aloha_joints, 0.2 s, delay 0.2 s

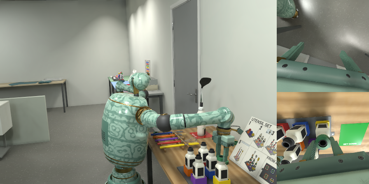R joints 65 104 -47 77 -126 124 -67, 314 -687 962, -7 1 -100, -1 -100 -1, 42. L joints 108 34 75 94 40 128 5, 195 677 965, 0 0 -100, 0 100 0, 110. Torso joints 208. Base. Camera -457 -1651 1502, 34 93 -16, 94 -35 -5
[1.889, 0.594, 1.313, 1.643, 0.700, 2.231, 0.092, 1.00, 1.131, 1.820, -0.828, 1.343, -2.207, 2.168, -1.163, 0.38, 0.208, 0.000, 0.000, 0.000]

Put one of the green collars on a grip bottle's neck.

[1.888, 0.593, 1.313, 1.643, 0.700, 2.231, 0.092, 1.00, 1.343, 1.912, -1.041, 1.456, -2.024, 1.919, -1.016, 0.29, 0.208, 0.000, 0.000, 0.000]
